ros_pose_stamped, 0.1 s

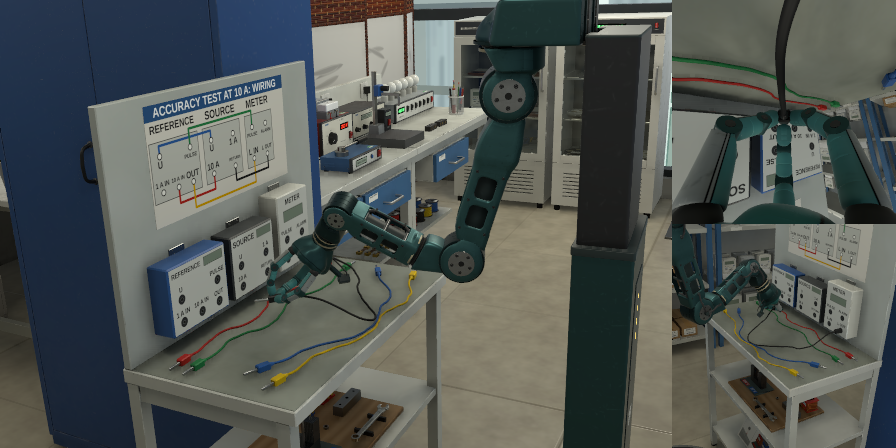R 549 118 883, 58 43 -69, -17 90 41, 10, tips 0 -15 151, 13 7 151, -9 5 151. Base. Camera -275 1485 1535, 42 -86 -30, -90 -43 -5
pose: {position: {x: 0.5487, y: 0.1180, z: 0.8831}, orientation: {x: -0.013, y: 0.919, z: 0.228, w: 0.321}}
gripper: {position: 0.0098}
thumb: {thumb_x: 0.0000, thumb_y: -0.0146, thumb_z: 0.1514}
index: {index_x: 0.0127, index_y: 0.0073, index_z: 0.1514}
middle: {middle_x: -0.0089, middle_y: 0.0051, middle_z: 0.1509}
base: {forward: 0.0000, left: 0.0000, turn_left: 0.000}

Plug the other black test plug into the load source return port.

pose: {position: {x: 0.5495, y: 0.0620, z: 0.8874}, orientation: {x: 0.093, y: 0.914, z: 0.180, w: 0.352}}
gripper: {position: 0.0002}
thumb: {thumb_x: 0.0000, thumb_y: 0.0015, thumb_z: 0.1429}
index: {index_x: -0.0084, index_y: -0.0050, index_z: 0.1375}
middle: {middle_x: -0.0088, middle_y: 0.0048, middle_z: 0.1507}
